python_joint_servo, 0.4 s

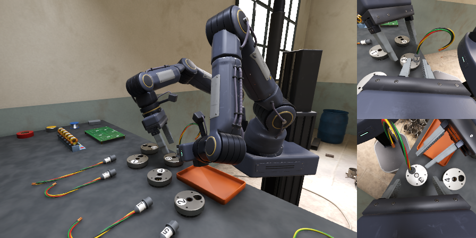R joints -31 77 28 42 -20 91 -113, 434 207 67, -41 10 -91, 25 97 0, 86. L joints 1 41 -55 114 67 93 16, 381 250 64, 27 -88 -40, -95 -30 2, 28. Torso joints 455. Camera 468 831 321, -11 -96 -25, -99 11 2
right.servo_j([-0.538, 1.346, 0.492, 0.728, -0.346, 1.597, -1.965])
right.gripper.move(0.086)
left.servo_j([0.014, 0.712, -0.964, 1.988, 1.165, 1.616, 0.283])
left.gripper.move(0.028)
torso.move(0.455)

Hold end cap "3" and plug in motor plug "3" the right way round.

right.servo_j([-0.589, 1.343, 0.496, 0.509, -0.335, 1.800, -1.989])
left.servo_j([0.006, 0.609, -1.052, 1.929, 1.063, 1.708, 0.371])
torso.move(0.454)
